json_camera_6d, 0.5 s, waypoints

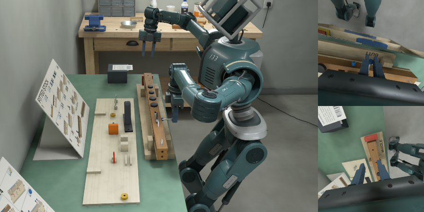R -57 -266 1901, -11 92 37, 99 7 12, 35. L 64 51 1523, -5 89 46, 9 46 -88, 13. Base. Camera 1733, 3 -88 -47
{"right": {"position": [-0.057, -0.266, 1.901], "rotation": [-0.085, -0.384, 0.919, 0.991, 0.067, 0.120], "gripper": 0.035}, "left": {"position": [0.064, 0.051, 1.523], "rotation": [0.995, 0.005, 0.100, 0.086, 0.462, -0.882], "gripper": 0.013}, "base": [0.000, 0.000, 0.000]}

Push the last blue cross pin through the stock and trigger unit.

{"right": {"position": [-0.057, -0.266, 1.901], "rotation": [-0.086, -0.384, 0.919, 0.990, 0.067, 0.120], "gripper": 0.035}, "left": {"position": [0.064, 0.074, 1.540], "rotation": [0.995, -0.004, 0.096, 0.087, 0.470, -0.879], "gripper": 0.000}, "base": [-0.001, 0.000, 0.000]}
